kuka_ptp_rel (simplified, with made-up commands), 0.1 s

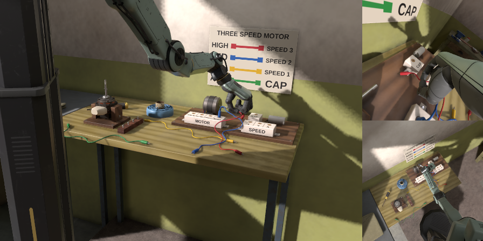R joints -48 37 48 -35 -71 82, 617 443 861, 4 9 -100, 91 -41 0, 0, tips 23 47 129, 26 62 130, 8 54 76, -14 52 68. Torso joints 741. Base. Camera 99 -926 1330, 18 93 -33, 98 -18 2

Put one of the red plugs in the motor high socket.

PTP_REL {A1 0.20, A2 -1.16, A3 4.00, A4 1.09, A5 -0.75, A6 -1.95}
